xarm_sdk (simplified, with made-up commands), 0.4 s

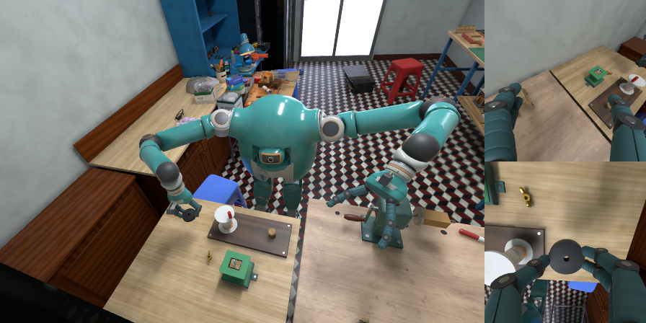R 450 -280 115, 0 0 -100, 7 -100 0, 45, tips 0 -31 145, 12 32 146, -12 31 146. L 500 278 300, 61 -54 -58, -67 -74 -1, 126, tips 0 75 146, 12 -74 147, -12 -74 147. Base. Camera 849 133 830, -68 -26 -68, -25 96 -12
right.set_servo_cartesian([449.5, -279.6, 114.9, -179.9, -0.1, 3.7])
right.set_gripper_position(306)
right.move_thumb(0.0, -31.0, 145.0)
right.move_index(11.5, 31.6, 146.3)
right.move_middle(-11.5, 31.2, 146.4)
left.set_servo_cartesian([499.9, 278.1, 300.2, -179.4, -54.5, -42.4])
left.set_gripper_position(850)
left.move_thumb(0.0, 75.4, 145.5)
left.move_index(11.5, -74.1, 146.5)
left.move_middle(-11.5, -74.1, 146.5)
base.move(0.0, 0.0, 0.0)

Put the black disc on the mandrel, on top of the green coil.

right.set_servo_cartesian([494.1, -200.5, 145.9, -179.5, -0.3, 9.3])
right.set_gripper_position(207)
right.move_thumb(0.0, -14.7, 141.1)
right.move_index(11.5, 17.8, 143.3)
right.move_middle(-11.5, 17.5, 143.4)
left.set_servo_cartesian([500.2, 278.2, 300.1, -179.5, -54.5, -42.4])
left.move_thumb(0.0, 75.7, 145.7)
